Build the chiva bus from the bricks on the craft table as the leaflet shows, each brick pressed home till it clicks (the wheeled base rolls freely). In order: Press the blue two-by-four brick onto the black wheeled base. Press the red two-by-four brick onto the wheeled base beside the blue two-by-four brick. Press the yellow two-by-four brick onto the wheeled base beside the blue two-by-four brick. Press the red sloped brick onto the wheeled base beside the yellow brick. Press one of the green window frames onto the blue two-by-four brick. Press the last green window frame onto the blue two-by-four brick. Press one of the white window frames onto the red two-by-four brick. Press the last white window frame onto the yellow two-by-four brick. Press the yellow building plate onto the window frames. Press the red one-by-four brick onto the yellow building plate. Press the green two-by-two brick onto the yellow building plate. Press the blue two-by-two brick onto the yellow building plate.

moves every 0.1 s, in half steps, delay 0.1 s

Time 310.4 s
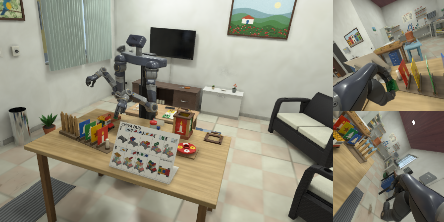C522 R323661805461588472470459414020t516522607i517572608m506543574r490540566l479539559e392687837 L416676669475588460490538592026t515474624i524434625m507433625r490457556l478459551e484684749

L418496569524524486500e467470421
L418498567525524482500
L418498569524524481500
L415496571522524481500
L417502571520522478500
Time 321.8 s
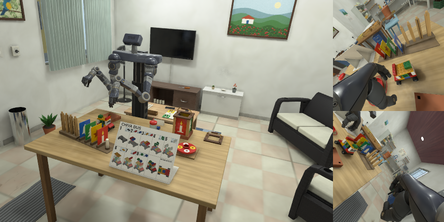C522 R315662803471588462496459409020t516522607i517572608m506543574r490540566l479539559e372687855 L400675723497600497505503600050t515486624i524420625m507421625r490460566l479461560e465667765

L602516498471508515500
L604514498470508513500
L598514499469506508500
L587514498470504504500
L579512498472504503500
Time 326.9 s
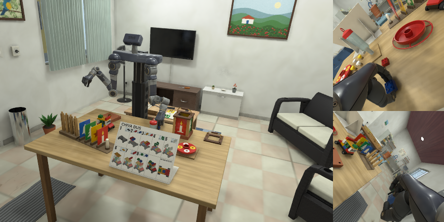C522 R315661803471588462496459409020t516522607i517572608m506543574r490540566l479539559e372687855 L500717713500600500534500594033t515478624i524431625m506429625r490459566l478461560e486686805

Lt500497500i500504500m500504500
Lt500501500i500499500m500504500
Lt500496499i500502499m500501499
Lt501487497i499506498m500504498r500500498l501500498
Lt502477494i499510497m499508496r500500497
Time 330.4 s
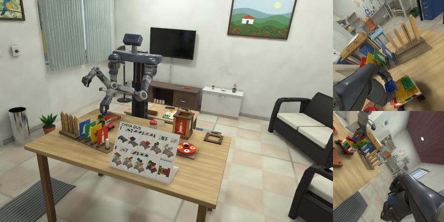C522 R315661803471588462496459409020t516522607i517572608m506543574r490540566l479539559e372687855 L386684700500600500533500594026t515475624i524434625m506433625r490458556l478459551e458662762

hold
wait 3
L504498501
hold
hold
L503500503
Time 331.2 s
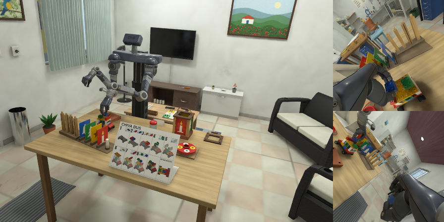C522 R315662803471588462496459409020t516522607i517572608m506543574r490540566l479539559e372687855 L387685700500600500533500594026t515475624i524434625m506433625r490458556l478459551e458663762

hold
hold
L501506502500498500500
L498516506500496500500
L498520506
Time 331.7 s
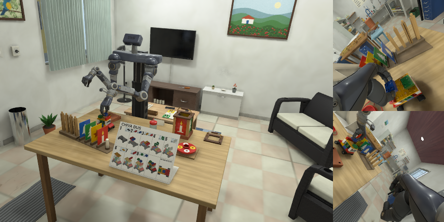C522 R315661803471588462496459409020t516522607i517572608m506543574r490540566l479539559e372687855 L387686700500600500532500595026t515475624i524434625m506433625r490458556l478459551e459663763

L501518502
L502516501
L502512501t503479494r500499499
L501506502
hold
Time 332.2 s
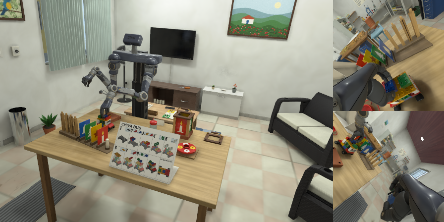C522 R315662803471588462496459409020t516522607i517572608m506543574r490540566l479539559e372687855 L387691701500600500532500595026t515475624i524434625m506433625r490458556l478459551e459665764

hold
hold
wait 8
L504500499499502502500
L506502500
L506504502
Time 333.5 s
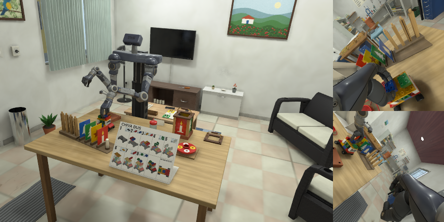C522 R315662803471588462496459409020t516522607i517572608m506543574r490540566l479539559e372687855 L387691700500600500533500595026t516475624i524434625m506434625r490457556l478459551e459665764

hold
L502502501
L501500498
L502500501
L501500504
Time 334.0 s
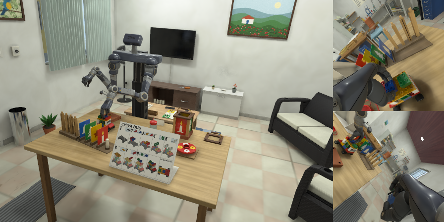C522 R315662804471588462496459409020t516522607i517572608m506543574r490540566l479539559e372687855 L387692700500600500533500595026t516475624i524434625m507434625r490457556l478459551e460666765

L501500502
L500502500t501479494
hold
hold
L504502501
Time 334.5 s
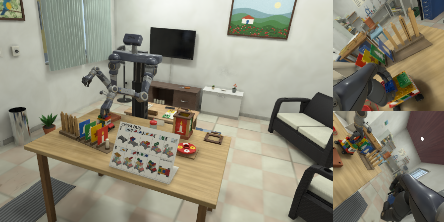C522 R315661804471588462496459409020t516522607i517572608m506543574r490540566l479539559e372687855 L387692700499600500533500595026t515475624i523434625m507434625r490457556l478459551e459666765

hold
hold
hold
hold
L501506502t503469489i498516494m499515494r500500501
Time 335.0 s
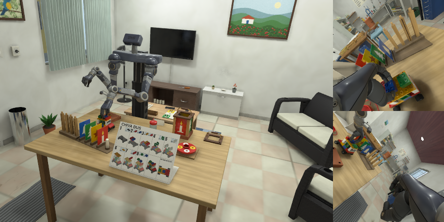C522 R315662804471588462496459409020t516522607i517572608m506543574r490540566l479539559e372687855 L387692700499600500533500595026t515475624i523434625m507434625r490457556l478459551e460666765

L501512502t504463485i498520493m499518492
L501516502502502501500t504461484i497521493m499519492
L502520501t505461483r500499500
L504524501
L504526501
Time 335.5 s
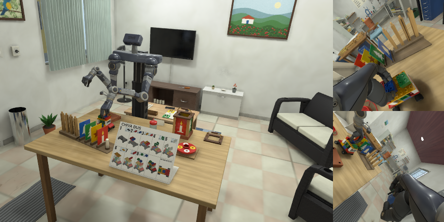C522 R315661804471588462496459409020t516522607i517572608m506543574r490540566l479539559e372687855 L387693700499600500533501594025t515475624i523435625m507435624r490457556l478459551e460666765

hold
hold
hold
L506528502
L506530502
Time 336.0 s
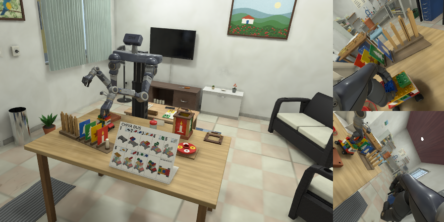C522 R315661804471588462496459409020t516522607i517572608m506543574r490540566l479539559e372687855 L386693700498600500534501594025t515475624i523435625m507435624r490457556l478459551e460666765

hold
hold
L506516502t503469489i499515495m499514495
L506504502t501489498i500505499m500505499
L504502501t500501500i500499500m500499500
Lt500502500i499498500m500498500
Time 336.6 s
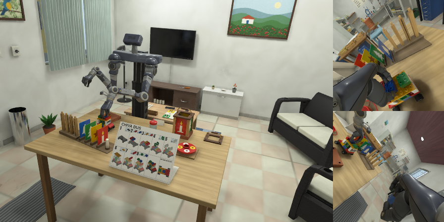C522 R315662804471588462496459409020t516522607i517572608m506543574r490540566l479539559e372687855 L387693700499600500533500594026t515476624i523435625m506434625r490457556l478459551e460666765

Lt500502500i499496500m500497500
Lt500503500i500496500m500496500
L501496502t500509500i500489500m500489500r500502503l500500503
L501490502t500507500i501490500m500491500r500501503l500501503
L501478502i501493500r500502506l501502506
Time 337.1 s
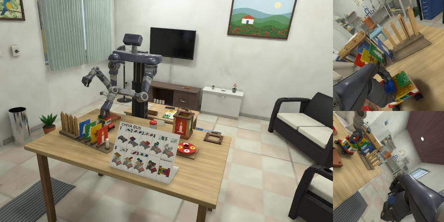C522 R315661803471588462496459409020t516522607i517572608m506543574r490540566l479539559e372687855 L387693700499600501533500594037t515481624i523429625m507428625r490457557l478459551e460666765

L502466501t500501500m500498500r500501503l500501504
L502460501l500500503e498482485
L501464502t500499500r500500502l500500502e498484485
L504478501
L501492502
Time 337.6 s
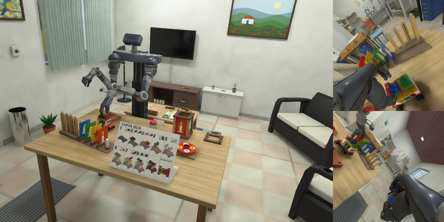C522 R315661803471588462496459409020t516522607i517572608m506543574r490540566l479539559e373687855 L387685700499600501533500594048t515485624i524422625m507422625r490459562l478460557e459663763

Lr500500502l500500501
hold
L505500503t500504500i500496500m500495500
L528494512496500499500t500513500i500487500m500487500r500501501
L554488523492502500500t500517500i500483500m500483500
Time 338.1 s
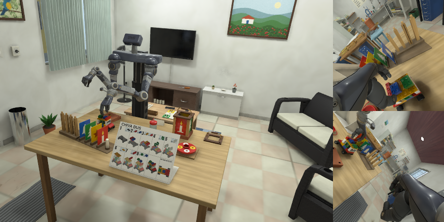C522 R315662803471588462496459409020t516522607i517572608m506543574r490540566l479539559e372687855 L388684701499600500533500594052t515486624i524420625m507419625r490459565l478460559e459663762

L578482533489506501500
L595480540487508501500
L601478541486508498500
L601478541486506498500
L598478542486508498500
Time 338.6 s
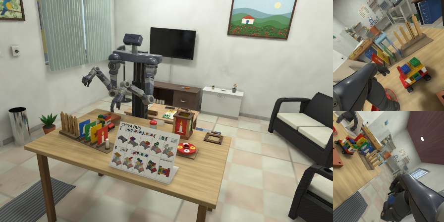C522 R315661804471588462496459409020t516522607i517572608m506543574r490540566l479539559e372687855 L411679710499599488539512592083t515502624i524404625m507404625r490460566l478460559e474675774

L600480543488508499500
L600480543488506497500
L601478541486506496500
L601478541486508496500
L600480543486508498500
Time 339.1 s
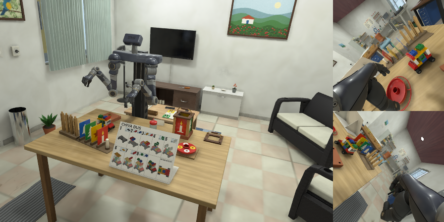C522 R315661803471588462496459409020t516522607i517572608m506543574r490540566l479539559e372687855 L438673720498597475545523586083t515502624i524404625m507404625r490460566l478460559e483684795

L598480542486508498500
L598480542486506496500
L599480541486506496500
L599480541488506497500
L601480541488508497500
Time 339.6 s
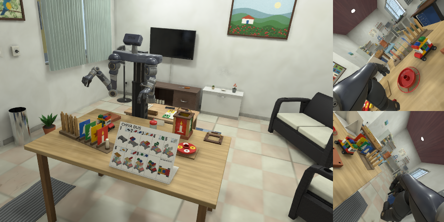C522 R315661804471588462496459409020t516522607i517572608m506543574r490540566l479539559e372687855 L466667731497593462551534579083t515502624i524404625m507404625r490460566l478460559e478687816

L597480540486508496500
L583484536489506495500
L565488527493504496500
L541492517496502499500
L522496510498502499500
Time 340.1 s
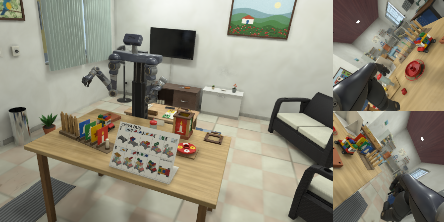C522 R315661803471588462496459409020t516522607i517572608m506543574r490540566l479539559e372687855 L488662739498588453556540573083t515502624i524404625m507404625r490460566l478460559e476687815

hold
hold
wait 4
L499500502
hold
hold
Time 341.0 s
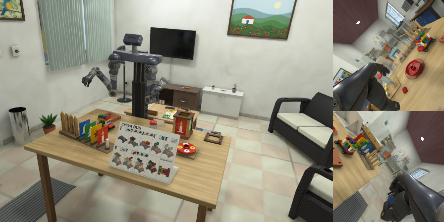C522 R315661803471588462496459409020t516522607i517572608m506543574r490540566l479539559e372687855 L489662740497588452556541572083t515502624i524404625m507404625r490460566l478460559e477687814

hold
hold
hold
hold
hold
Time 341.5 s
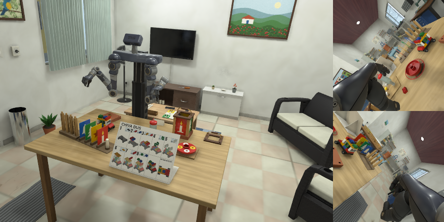C522 R315661803471588462496459409020t516522607i517572608m506543574r490540566l479539559e372687855 L489662740497588452556541572083t515502624i524404625m507404625r490460566l478460559e477687814

hold
hold
hold
hold
hold
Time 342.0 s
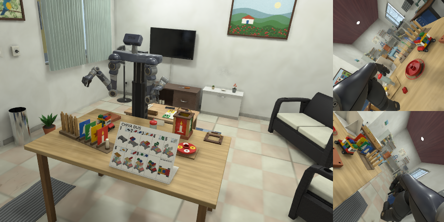C522 R315661803471588462496459409020t516522607i517572608m506543574r490540566l479539559e372687855 L489662740497588452556541572083t515502624i524404625m507404625r490460566l478460559e477687814

done
